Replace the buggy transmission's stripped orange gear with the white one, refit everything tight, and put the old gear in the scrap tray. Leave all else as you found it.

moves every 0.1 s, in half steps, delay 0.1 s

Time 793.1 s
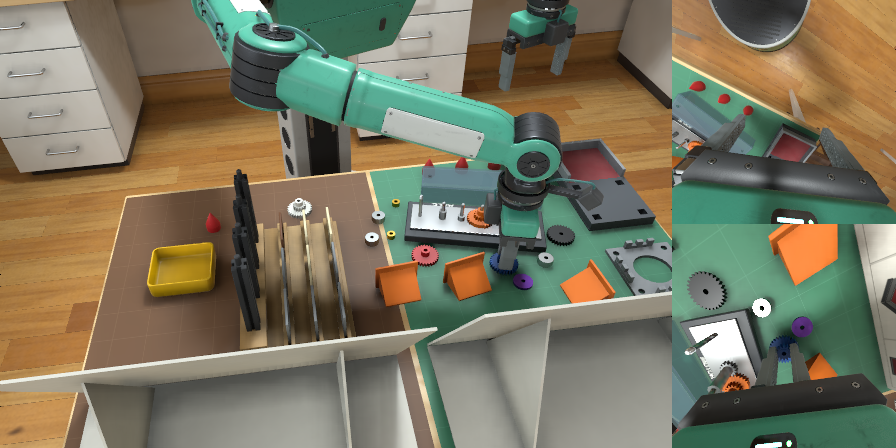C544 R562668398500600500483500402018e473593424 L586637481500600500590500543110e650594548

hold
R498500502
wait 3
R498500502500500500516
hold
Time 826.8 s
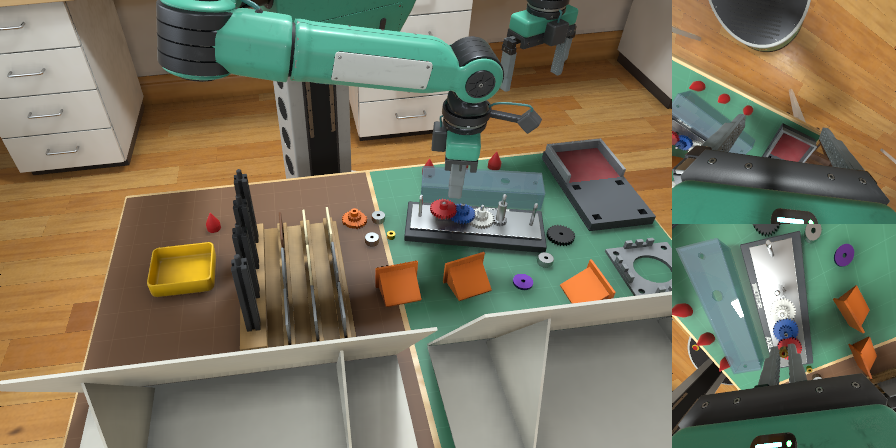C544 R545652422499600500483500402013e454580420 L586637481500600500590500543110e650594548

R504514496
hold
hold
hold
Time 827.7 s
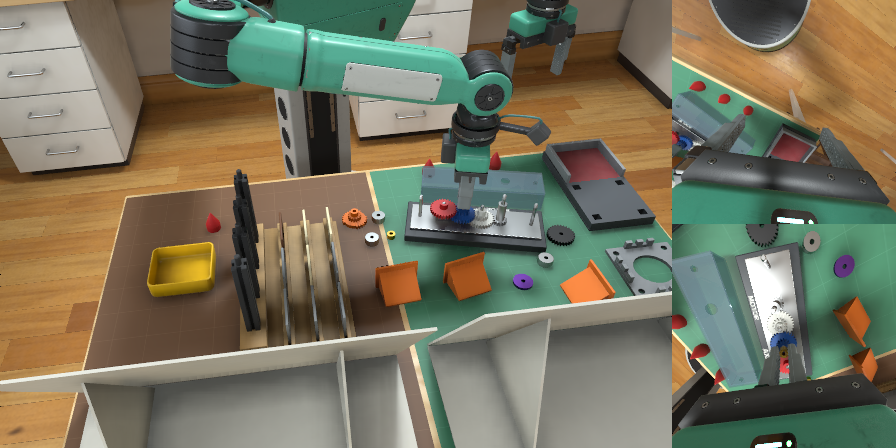C544 R548656421500600500483500401013e456582420 L586637481500600500590500543110e650594548

R498510502
R498508502
R498506500
R498504500
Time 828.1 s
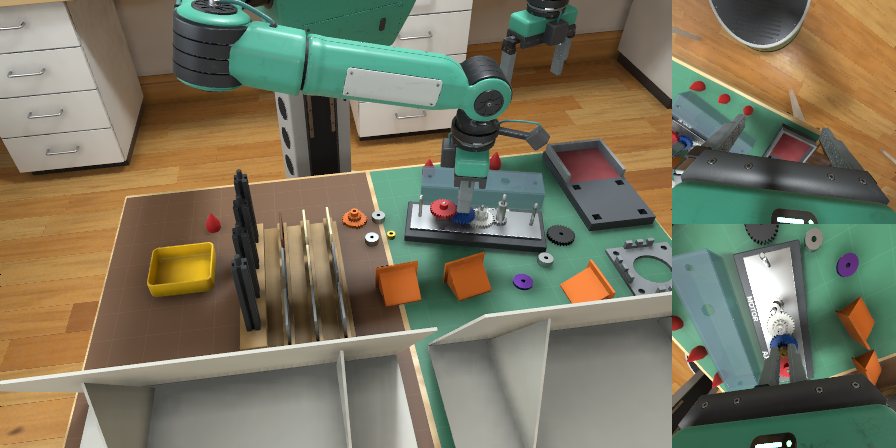C544 R548659421500600500483500402013e456583420 L586637481500600500590500543110e650594548

hold
hold
R498500502500502500515
hold
hold
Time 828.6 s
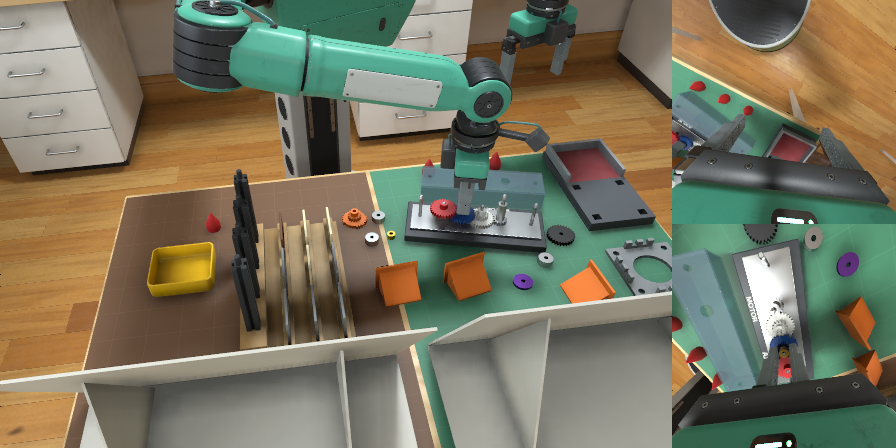C544 R548659421500600500482500402027e457583420 L586637481500600500590500543110e650594548

hold
R496492502
R496484500
R490474498
R476466498
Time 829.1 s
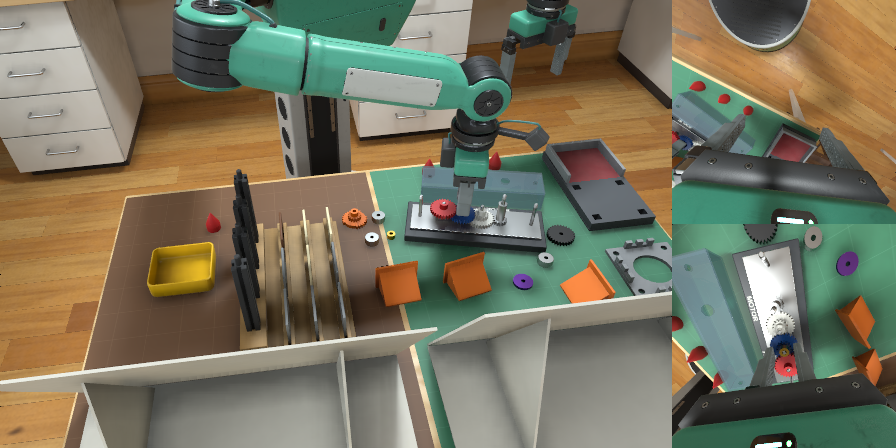C544 R548658421500600500482500402028e456583420 L586637481500600500590500543110e650594548

R452466496
R426474492
R410486488
R404498488e412494500
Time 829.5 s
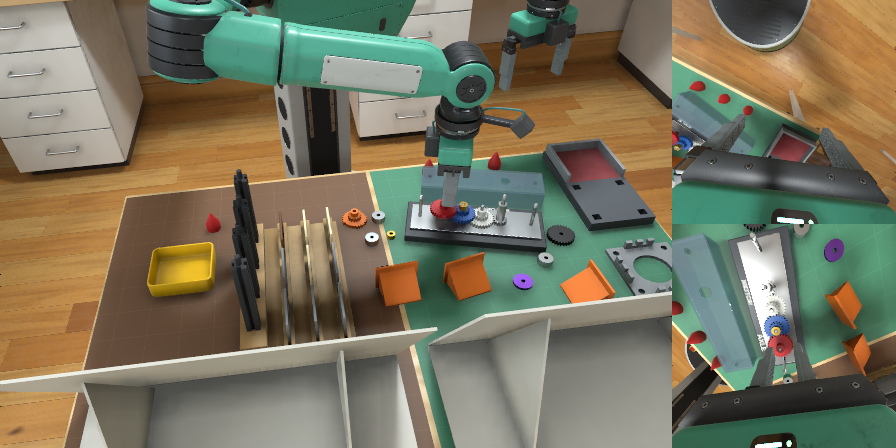C544 R539652419500600500482500402028e447579419 L586637481500600500590500543110e650594548

R414518490
R432542494
R452560498
R474560498
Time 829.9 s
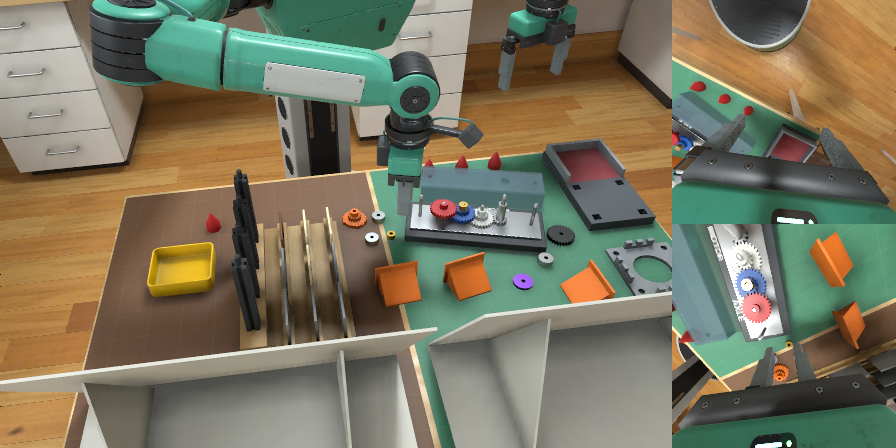C544 R522656417500600500482500402028e430580419 L586636481500600500590500543110e650594548

R488550500
R494536500
R496520502
hold
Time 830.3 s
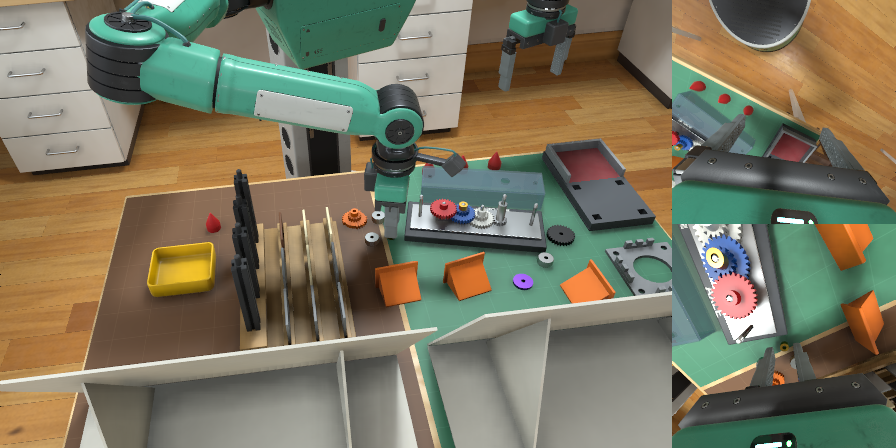C544 R518667417500600500482500402028e428586419 L586637481500600500590500543110e650594548

hold
hold
R498506500
R498512500
R498514500
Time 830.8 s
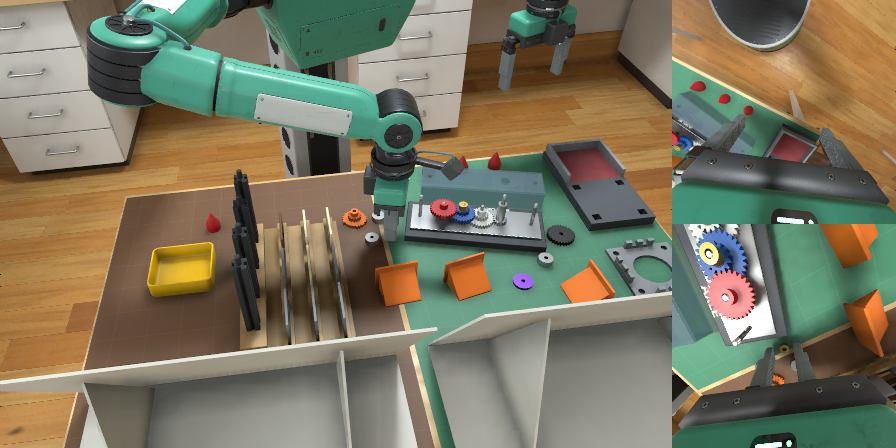C544 R518668417500600500482500402028e428587419 L586636481500600500590500543110e650594548

R500510502
hold
R500502502
R498500500500500498472
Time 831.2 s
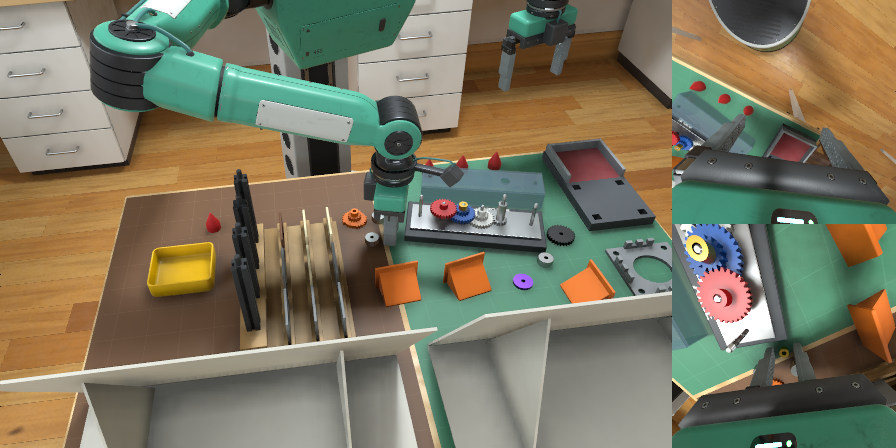C544 R518670417500600500482500402028e429588419 L586637481500600500590500543110e650594548

hold
hold
hold
R500496502
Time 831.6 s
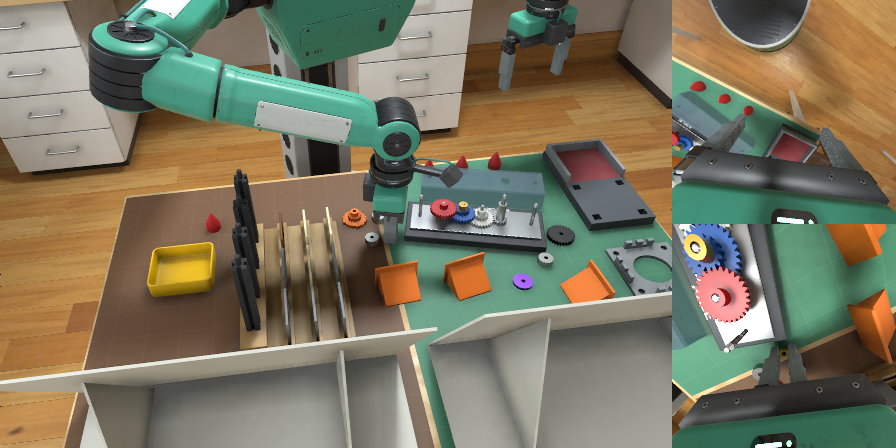C544 R518671416501600500482500402013e428588419 L586636481500600500590500543110e650594548

R500486502
R500472502
R502454502
R510440502e510470502
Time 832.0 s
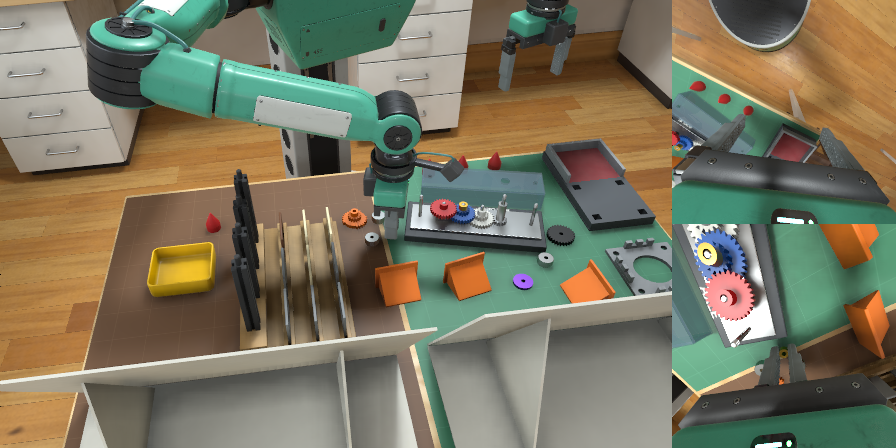C544 R518667417501600500482500402013e428587419 L586637481500600500590500543110e650594548

R530428502e530460502
R554426504
R580446508500498502500
R598472508
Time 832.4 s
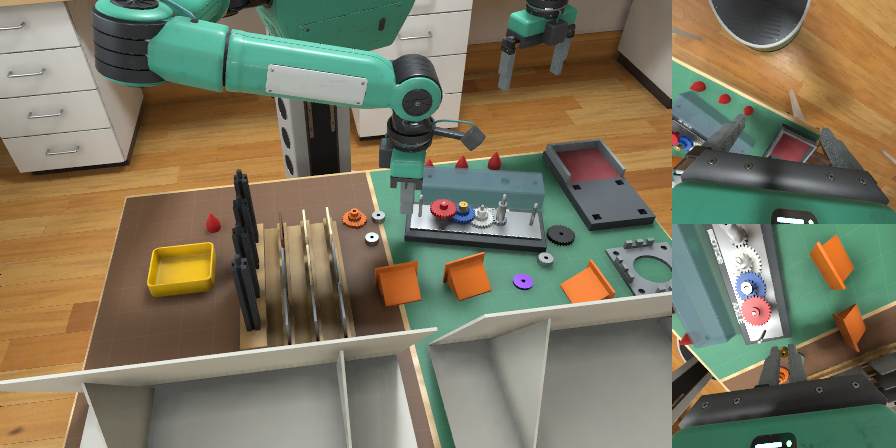C544 R526653417501600500482500402013e432580419 L586637481500600500590500543110e650594548

R608490510
R604498508498500498500
R588506508
R566514506
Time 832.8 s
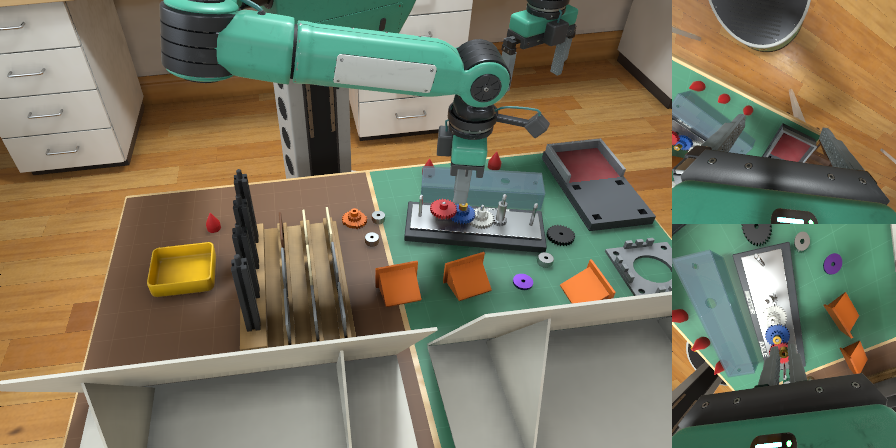C544 R548651419500600500483500402013e453580420 L586637481500600500590500543110e650594548

R538518504
R518518502
R502512500
hold
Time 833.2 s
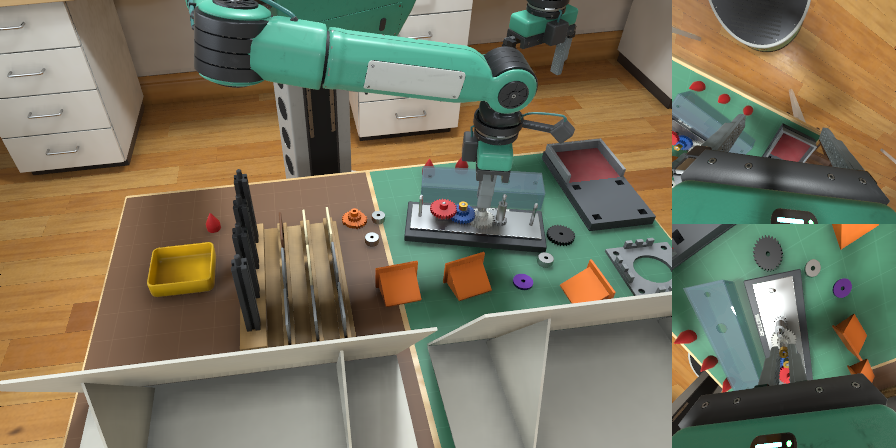C544 R556655419500600500483500402013e463583421 L586637481500600500590500543110e650594548

hold
hold
R498500502
R498502502
R498504502
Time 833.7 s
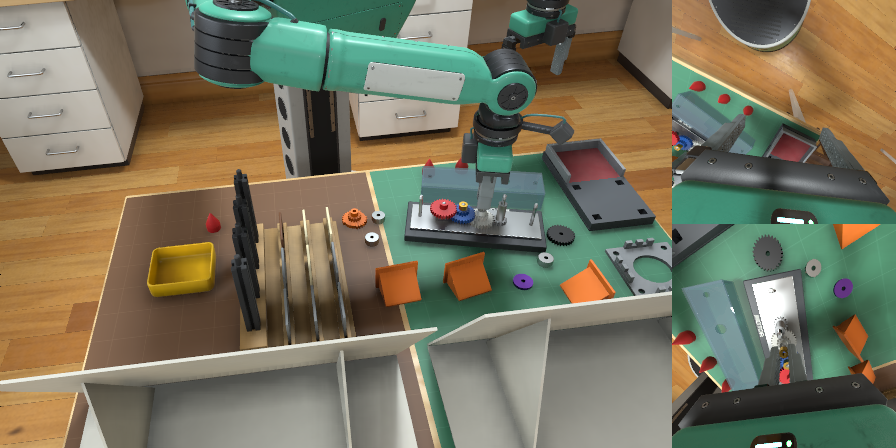C544 R555656419500600500483500402013e463583421 L586637481500600500590500543110e650594548

R498506500
R498508500
R498510502
R498510502
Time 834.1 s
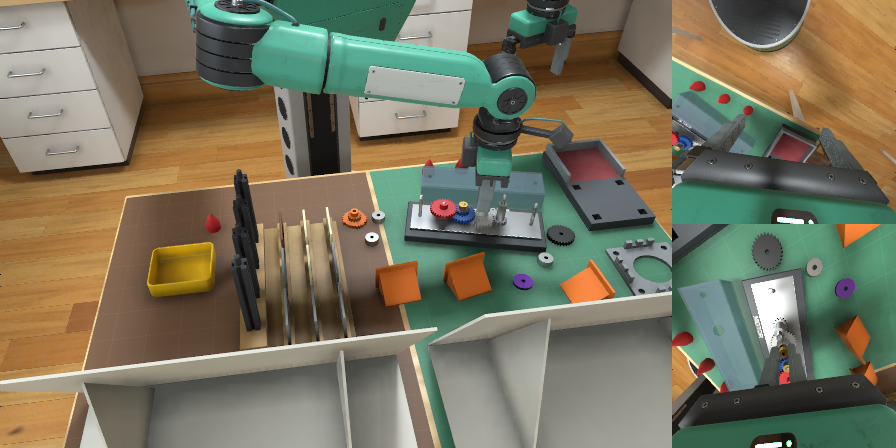C544 R555657419500600500483500402013e464584421 L586637481500600500590500543110e650594548

R498508502
hold
hold
hold
R498498502500500500515
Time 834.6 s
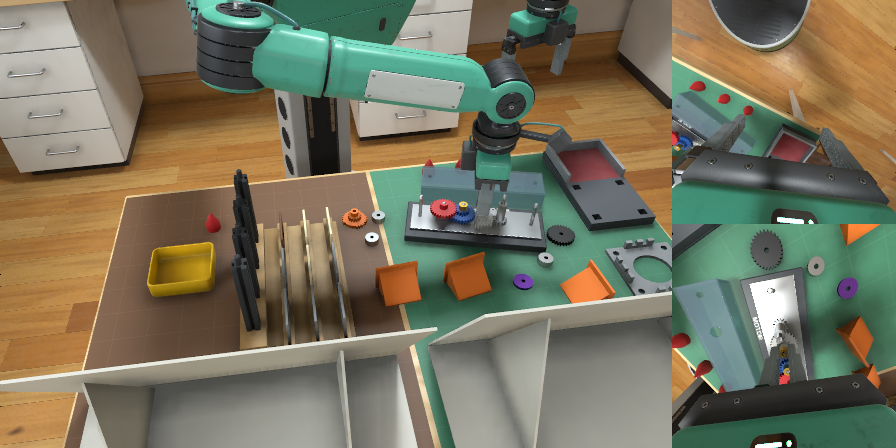C544 R555659419500600500483500402013e464585421 L586637481500600500590500543110e650594548

hold
hold
R498498500
R498494500
R498484500
